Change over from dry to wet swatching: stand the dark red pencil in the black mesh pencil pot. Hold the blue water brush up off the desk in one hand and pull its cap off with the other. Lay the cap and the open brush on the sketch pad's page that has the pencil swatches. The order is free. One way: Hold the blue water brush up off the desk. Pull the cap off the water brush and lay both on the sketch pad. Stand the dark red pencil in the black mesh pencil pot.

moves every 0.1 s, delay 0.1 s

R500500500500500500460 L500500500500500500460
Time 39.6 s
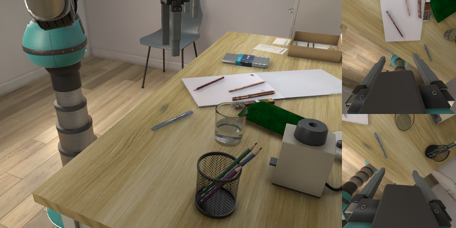C530 R504559419500600500527500404080e447511386 L523558517500600500526500403080e466509552

R499507503500499500460 L501502498499499500460
R499518508501497499460 L502505496498498499460
R499531513501494498460 L503508493497496498463
R497541517501491497468 L504510491496494498500
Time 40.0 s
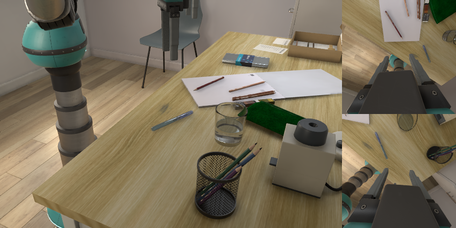C530 R504564421501600501530501405056e447514385 L523560515501600498528498404054e467510552

R496547520502490497500 L506514489494493498500
R497548521502491497500 L507517486493492497500
R497549521502491496500 L508518485493491496500
R496550521502490496500e507526498 L508519485493490496500
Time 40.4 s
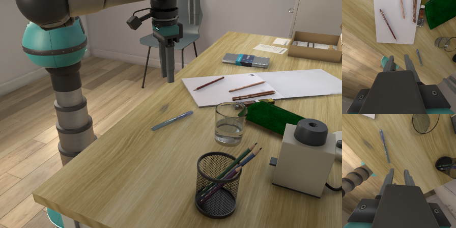C530 R503585430505600504544501410029e449525382 L526566510506599489539488409030e468513555

R497545520502491497500e509515501 L507516486493491497500
R498541518501492497500e510503503 L506514488494492497500
R498538516501492497500e513489507 L505512490495493497500
R498540517501492497500e521477513 L505511491495494498500
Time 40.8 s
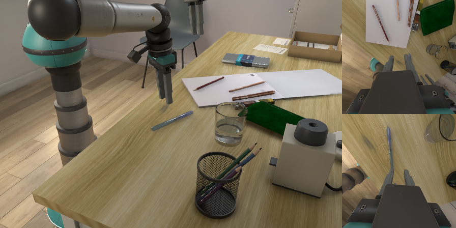C530 R501605438510599507555501417029e453532382 L529573504513597481550477416030e468517557

R499540517501492497500e527482516 L505510492496495498500
R498534515502493498500e523494513 L504508494497496498500
R498524511502495498500 L502505495498498499500
R499512506 L501503498499499500500
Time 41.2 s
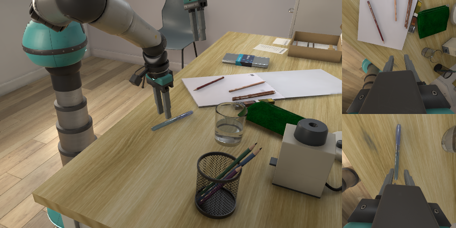C530 R500621445512599510564500423029e463525389 L531577501517596477555472421030e469519558

hold
L500500500
R500500499
hold
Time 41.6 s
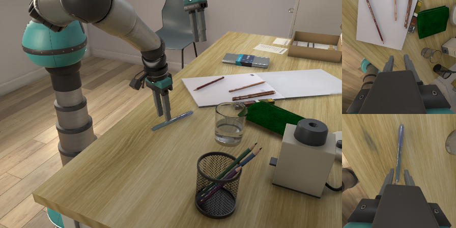C530 R500623446513599511565500424029e466526390 L531578500517596476555471422030e469520558

hold
R501502502503500496500
R502505504505500493500
R501509504504500495500
R501512502503500497500
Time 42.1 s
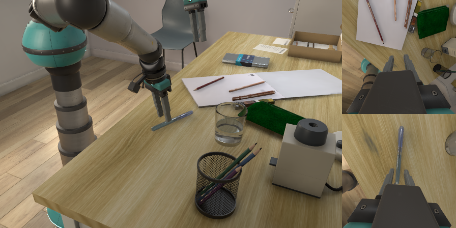C530 R500624447518597515565500424029e463529388 L531578500517596476555471422030e469520558

R501514501
R499515500
R499509500
hold
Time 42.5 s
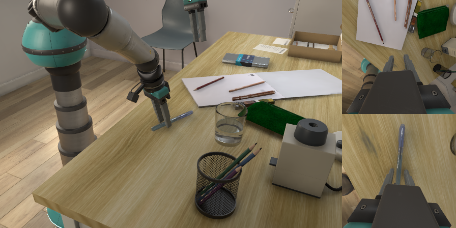C530 R500630448520596517565500424029e465532388 L531578500517596476555471422030e469520558

hold
R500500500500500500471
hold
hold
hold
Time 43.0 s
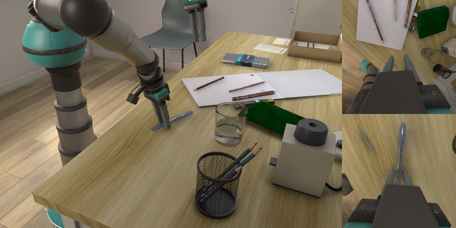C530 R500630448520596517565500424019e465532388 L531578500517596476555471422030e469520558

hold
hold
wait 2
R500496504505500499500 L501503500500500499500
R500492508509501497500 L501507500500501498500
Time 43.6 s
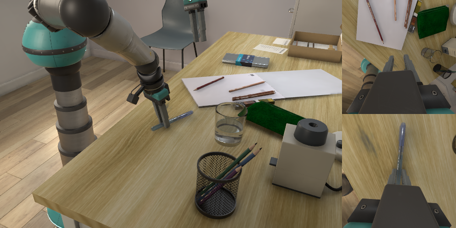C530 R500630448521596518565501424015e465532388 L531578500517596476555471422030e469520558

R500490509511501496500e464534480 L501508500500501498500
R500490513512500496500e454555482 L502507500
R500491513512500496500e453562490 L502507499501500498500
R499490512512500496500e458551497 L502508499501501498500
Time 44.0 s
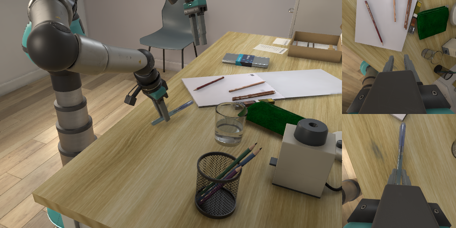C530 R501626453526590535564510424015e450546381 L532581500519595476554470421030e469521559

R499485515516501494500 L503512500501501497500
R501481520520502493500 L504519500501501496500e500503502
R509480527516503496500 L504521500501502495500
R515482532509503500500 L505520500501502495500
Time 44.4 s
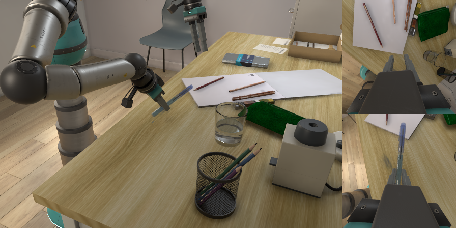C530 R501618460534577554564523427015e432564381 L533587500524595478551468420030e470523559

R516487528502502503500 L505517500501501497500
R512493518498501503500 L503510500500501498500
R510496513497501503500 L501507499500501498500
R510497514497501504500e517533519 L501507500501501498500
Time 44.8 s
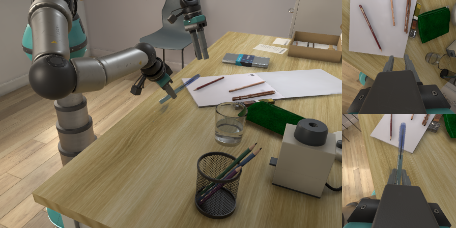C530 R507614471533576555561527426015e446562383 L534594500528593478547467418030e470526559

R511497516496501504500e518537524 L502507500
R514495521495502505500e528541537 L502508499500500498500
R518492528493502507500e541537548 L502510500500501497500
R517492527493501506500 L502510501501501498500
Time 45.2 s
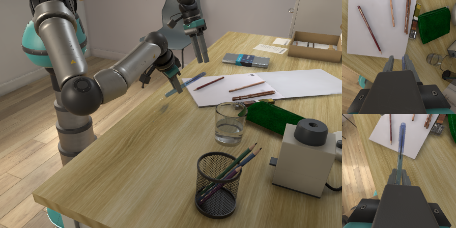C530 R512612479528582550557527423015e455578394 L535597500530593478545466418030e470527559

R512494519495501504500 L502507500
R506497509 L500503498500500499500
R502498503499500500500
hold
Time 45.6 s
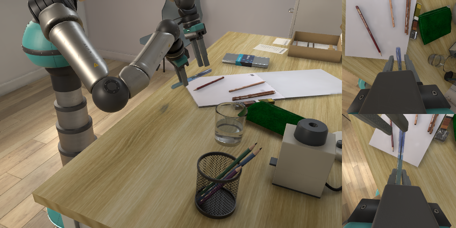C530 R517610486524587544555525421015e468584408 L536600499532592479544466417030e471528559

hold
L503507498
L505514496
L505516495
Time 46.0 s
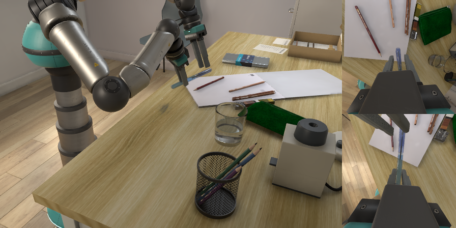C530 R517610486524587544555525421015e468584408 L536602499532592479544465417030e471529559

L505513496
L503508498
hold
hold
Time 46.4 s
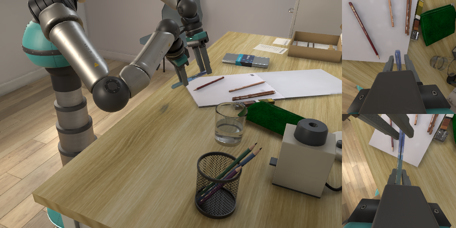C530 R517610486524587544555525421015e468584408 L538607498532592479544466417030e472533556

L500500500500500500470
hold
hold
hold
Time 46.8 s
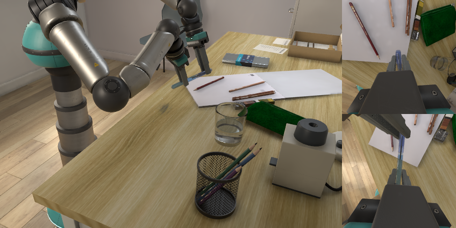C530 R517610486524587544555525420015e468584408 L538607498532592479544466417015e472533556

hold
hold
R499501500 L504499502
R498501499 L509498505
L513497508
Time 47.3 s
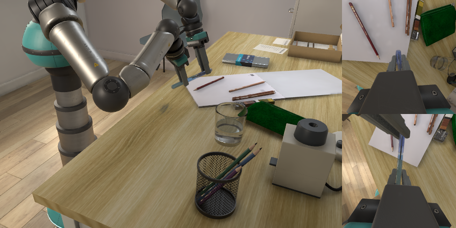C530 R517610486525587544555525420015e468584408 L538607498532592479544466417014e473534556

R494502498500499501500 L516496511
L519495514
R492503497 L519494514
R498501498 L511498507
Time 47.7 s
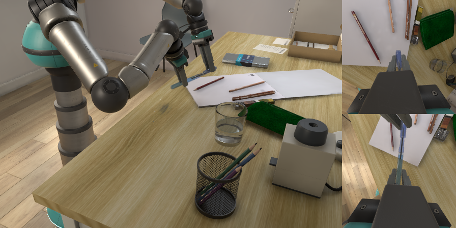C530 R516610486524586544555525420015e468584407 L544605501532592479544466417014e473535555

R499500498 L511498507
R499500499 L510498506
R498500500 L508498505
R499500500
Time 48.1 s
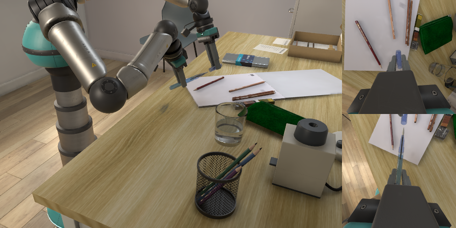C530 R515610485524587544555525420015e467584406 L549604504532592479544466417014e474537553

L501500501
hold
hold
L495507509502499504500e499499500
R501500501 L488515520504498508500e500501502
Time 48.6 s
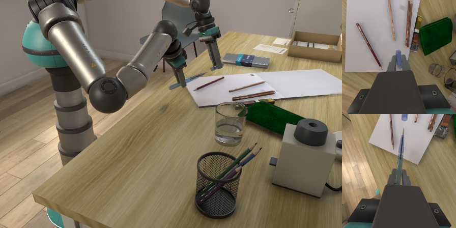C530 R515610485524587544555525420015e467584406 L550604505532592479544466417014e474537552

R508503505498499500500 L483522530505498513500e500507502
R516506510495497500500 L478527538507497516500
R526511515492496499500 L476530540508496517500
R533513520490495498500 L476529539508496517500
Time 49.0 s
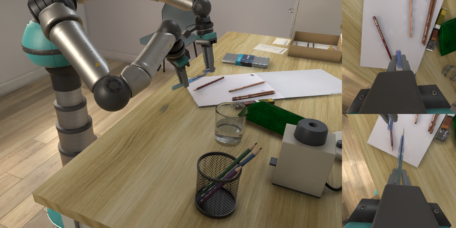C530 R518612487523588541557522421015e470584411 L542613517515598487552481417014e474540553

R537513522489495498500 L482526528506497513500
R538514522489495499500 L489522517504499508500
R537514521489494499500 L495516508502500504500
R533514519490495498500 L499511502
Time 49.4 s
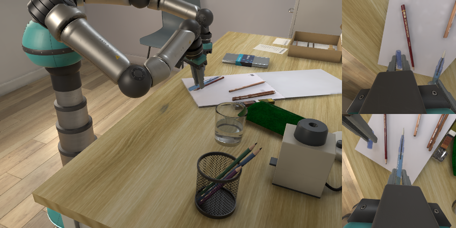C530 R534618497521593529563509423015e482583429 L534625530496600496557499418014e474548551

R523515513494497498500 L500508500
R512517507497498499500 L500507499
R504515501
R501511500500500499511 L501501500500500500512
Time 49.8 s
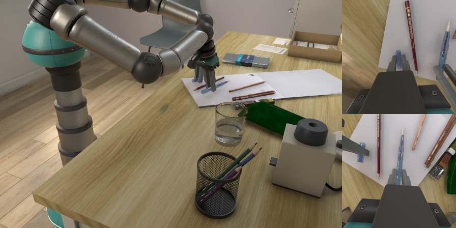C530 R544625503521596520568500427015e488580442 L534629531495600497557500418014e474551549

R500507500
hold
hold
hold
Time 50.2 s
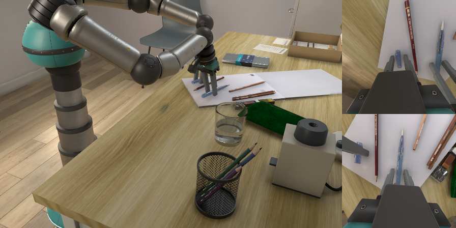C530 R545628503522596520568500427026e487581442 L534629531495600497557500418026e474551548

hold
R500491500 L500489500
R499482501500500501500 L500476500
R497478510499499502500 L499463500
R493481520497498503497 L499456503500499500522
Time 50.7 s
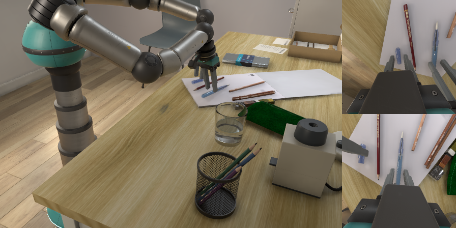C530 R544623504521596520568500427026e488580442 L534622531495600497557500418026e474548550

R490491528496498504500 L501459515e497474512
R488501530496498504500 L502468526500498500500e497479512
R491505524496498503500 L502480525
R494503516497499502500 L502488519500499500500
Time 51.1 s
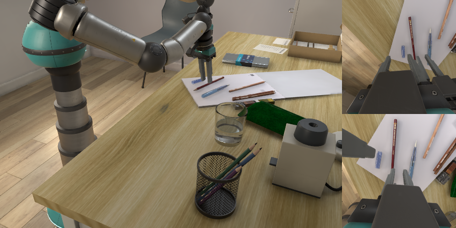C530 R540620516514598515571500429023e490576453 L535606538496600497559500419048e473537556

R497501507 L501495510500499500500
L500499503
hold
hold
R500508501
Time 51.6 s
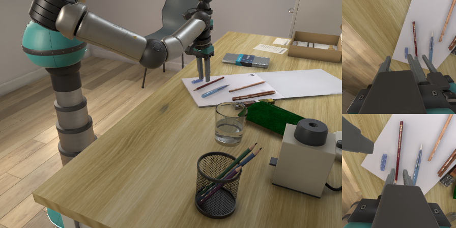C530 R538621519513598513571500429023e491575458 L535604542496600497560500420048e472536558

R499516502
R498519503
R498516503500501500500
R499509502
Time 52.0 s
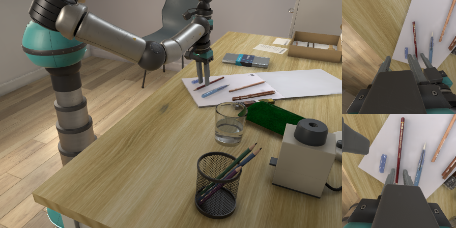C530 R538626519513598513571500429023e489577459 L535604542496600497560500420048e472536558

hold
R500501500500500500477
hold
hold
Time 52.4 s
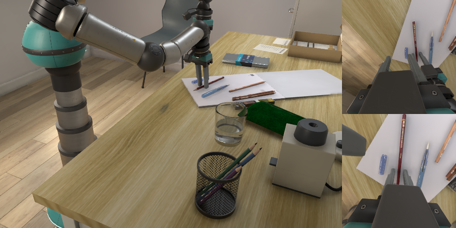C530 R538628520513598513570500429022e489577459 L535604542496600497560500420048e472536558

R501500499
hold
hold
hold
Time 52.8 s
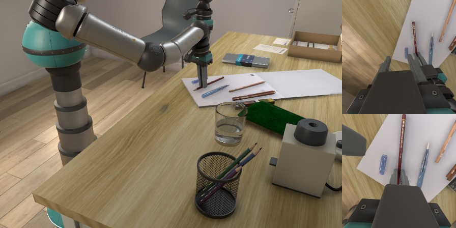C530 R538628520513598513570500429008e489577459 L535604542496600497560500420048e472536558

hold
R500489500
R500476500
R500463498500499500500
R499456494499498500500
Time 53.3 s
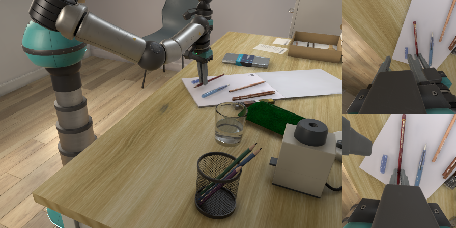C530 R538623520513598513570500429008e490576459 L535604542496600497560500420048e472536558

R500457481495495498500
R500464466491491497500e510481478
R500474455489488496500e510478465
R501482450488486496500e508474458
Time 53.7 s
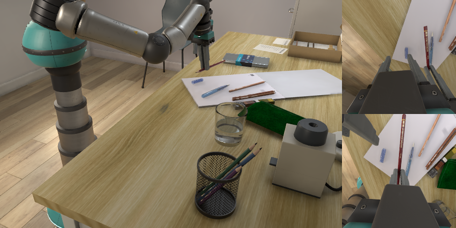C530 R538605511516598507576492435008e494568453 L535604542496600497560500420048e472536558

R501485447487485496500e504471454
R500485447487485495500e500469454
R500486448487486495500e496470457
R501486448487486496500e492477461
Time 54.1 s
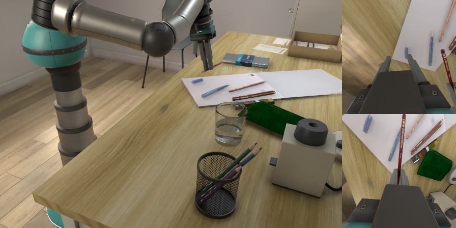C530 R538598488525597492587475457008e496556433 L535604542496600497560500420048e472536558

R501485448487486496500
R501485449487486495500
R501484448486485495500
R501484449487485495500
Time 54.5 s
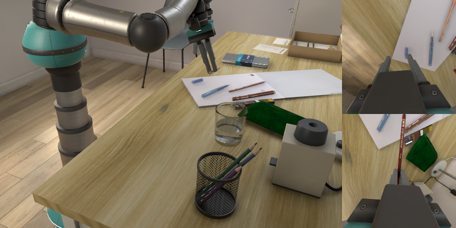C530 R539591465535592480591462483008e491549416 L535604542496600497560500420048e472536558

R501485449487486495500
R501485449487486495500
R501484449487485494500
R501484449487485494500
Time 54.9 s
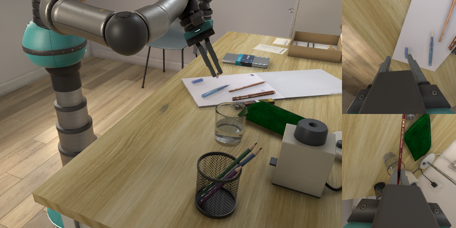C530 R539585443548583472588454512008e480545400 L535604542496600497560500420048e472536558

R501484450487486495500
R502484451487486495500
R502484450487485494500
R501484449487485494500
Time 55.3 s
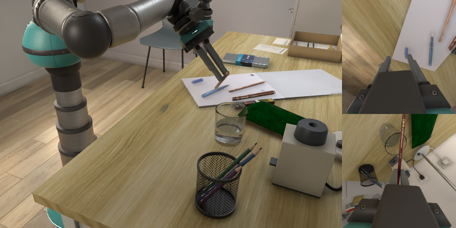C530 R540577421561572469578451540008e462542386 L535604542496600497560500420048e472536558

R500484450487485495500
R501485451487485495500
R501485453487486495500
R500486456488487495500
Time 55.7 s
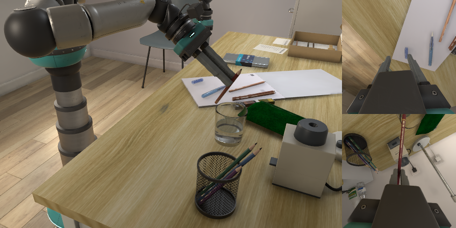C530 R541570398574560471561456565008e440538378 L535604542496600497560500420048e472536558

R500488466491489496500e472496498
R500492478494492497500e481500499
R501496490
hold
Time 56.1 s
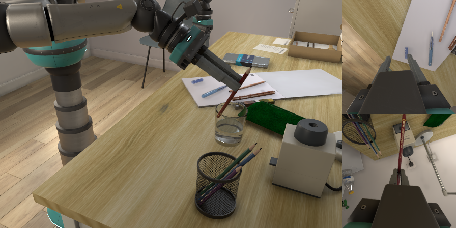C530 R541565383582552476547463580008e427536377 L535604542496600497560500420048e472536558

R500500500
hold
R500500498499500500500
R500498489493498499500
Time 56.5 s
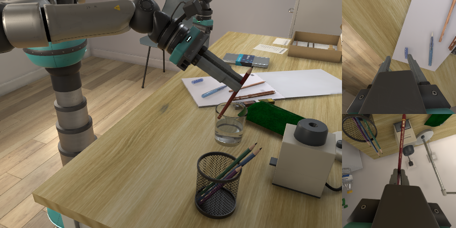C530 R541565382582551476546463581008e427536377 L535604542496600497560500420048e472536558

R499494477486496499500
R498492467480495498500
R498490462477494498500
R498492461477494498500
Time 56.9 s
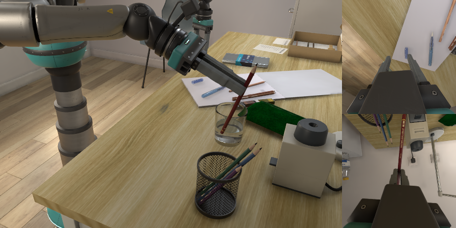C530 R541562371585543470540483590008e424535377 L535604542496600497560500420048e472536558

R498495465479494498500e490500501
R497503478486496499500e494506500
R497510492495499499500
R498513499
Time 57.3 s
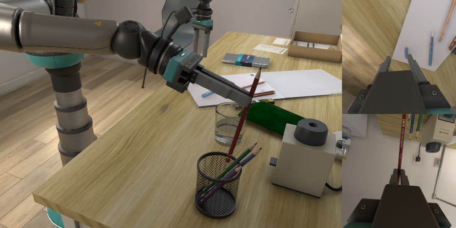C530 R540562359588532466534505594008e420535377 L535604542496600497560500420048e472536558

R498514501500500500500
R498515501
R497517500
R496524500
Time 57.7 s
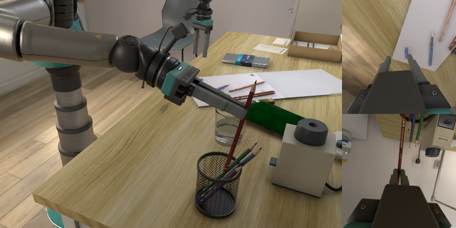C530 R539568359589532466534506594008e419538377 L535604542496600497560500420048e472536558

R495532500
R494536500
R494537501e499519501
R494535501e498522502
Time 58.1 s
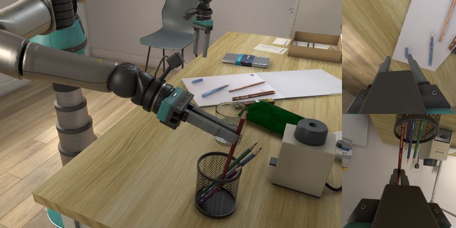C530 R537582359589532466534505594008e418544377 L535604542496600497560500420048e472536558

R495531501500500501500
R496523501
R497515500500500501516
R498508499500500500500
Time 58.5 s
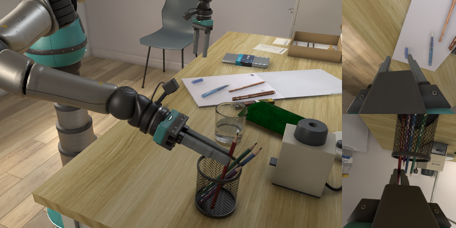C530 R535594359588532466534506594008e418551378 L535604542496600497560500420048e472536558

R499503500
hold
hold
hold
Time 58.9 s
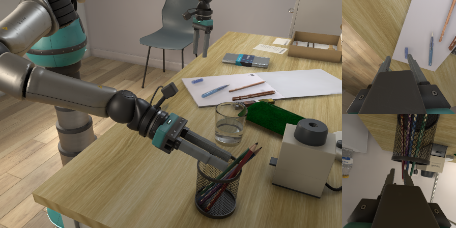C530 R535595359589532466534506594024e418553378 L535604542496600497560500420048e472536558

R491495503
R481488507500500500524
R471483511
R467480513
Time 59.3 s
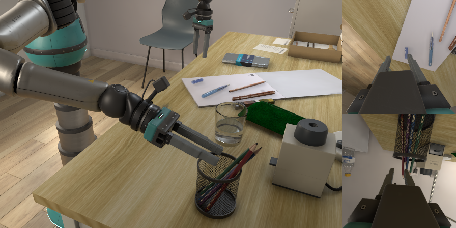C530 R529592361588532466534506594033e413551378 L535604542496600497560500420048e472536558

R473483510e469492508
R482489507e480494506
R492495504e490497503
R498498501
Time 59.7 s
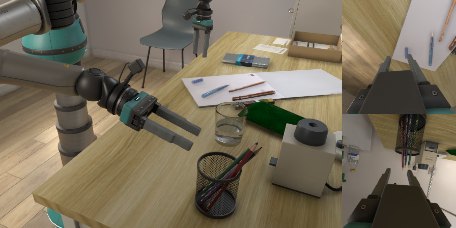C530 R518586365588532466534506594048e401546381 L535604542496600497560500420048e472536558

hold
hold
hold
hold
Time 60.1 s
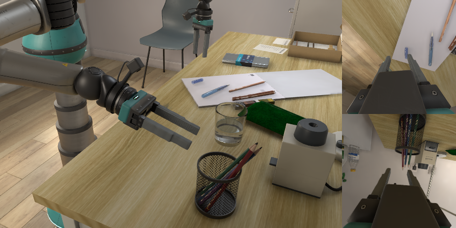C530 R518585365588532466534506594048e400546381 L535604542496600497560500420048e472536558

hold
hold
hold
hold
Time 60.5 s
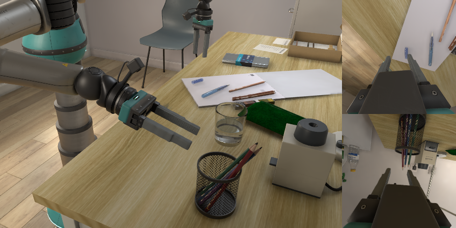C530 R518585365588532466534506594048e400546381 L535604542496600497560500420048e472536558

done
